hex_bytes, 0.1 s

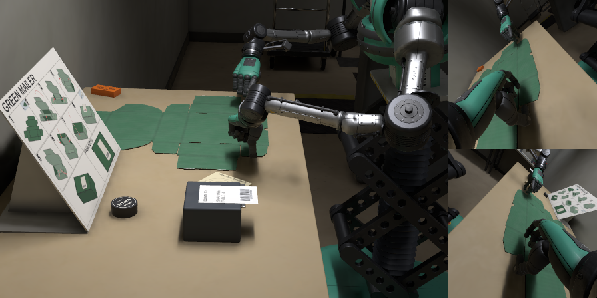R 92 646 1901, -3 98 -18, -20 -18 -96, 27, tips 16 18 106, 16 76 108, 6 43 75, -10 40 66, -21 39 59. L 76 652 1551, -2 98 17, 13 17 -98, 27, tips 16 -18 106, 16 -76 108, 6 -44 74, -10 -40 66, -21 -39 60. Base. Camera 1446, 1 39 92, 100 -2 0

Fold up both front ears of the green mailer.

8097FB84B800800800B6D800800800800800800800800800800800800800800800800802842800800800B78800800800800800800800800800800800800800800800800800800
